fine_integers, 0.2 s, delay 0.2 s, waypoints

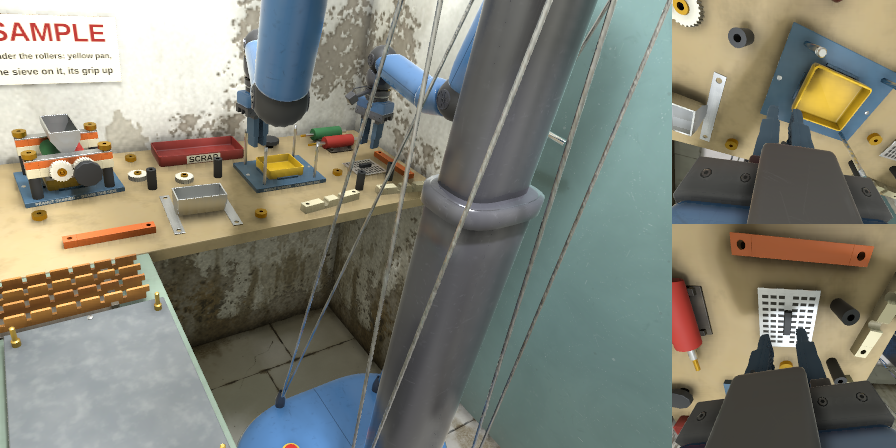R 494 -251 84, 0 0 -100, -96 -28 0, 30. L 510 80 113, 0 0 -100, 21 -98 0, 15. Base. Camera -526 539 572, 70 -49 -51, -51 -85 12
49361,-25113,8400,-25078,18902,39,2952,51020,8032,11254,31195,3298,18,1487,0,0,0

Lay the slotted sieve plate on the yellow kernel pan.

48719,-24726,4489,-22760,21670,12,2952,49632,17310,12315,30775,6222,8,1487,-26,-10,1
